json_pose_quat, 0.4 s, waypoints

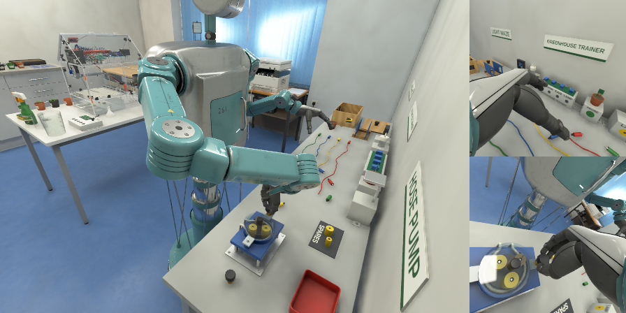R 397 -162 113, 0 1 -100, -71 70 0, 19, tips 15 29 124, 25 64 125, 7 64 125. L 396 343 203, 66 -40 -63, -59 -80 -11, 96, tips 15 12 123, 21 -106 124, 4 -106 125. Base. Camera 572 -658 575, -46 74 -49, 83 55 4
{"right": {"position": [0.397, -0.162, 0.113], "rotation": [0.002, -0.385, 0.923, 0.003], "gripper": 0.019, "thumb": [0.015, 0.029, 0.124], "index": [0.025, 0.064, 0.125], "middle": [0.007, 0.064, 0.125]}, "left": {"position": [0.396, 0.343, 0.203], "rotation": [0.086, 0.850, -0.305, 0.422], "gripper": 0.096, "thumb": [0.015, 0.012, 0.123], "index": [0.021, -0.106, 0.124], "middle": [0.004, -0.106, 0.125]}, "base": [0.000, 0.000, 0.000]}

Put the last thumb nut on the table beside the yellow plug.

{"right": {"position": [0.396, -0.162, 0.115], "rotation": [0.001, -0.731, 0.683, 0.000], "gripper": 0.005, "thumb": [0.016, 0.043, 0.120], "index": [0.023, 0.055, 0.123], "middle": [0.006, 0.057, 0.122]}, "left": {"position": [0.396, 0.343, 0.202]}}
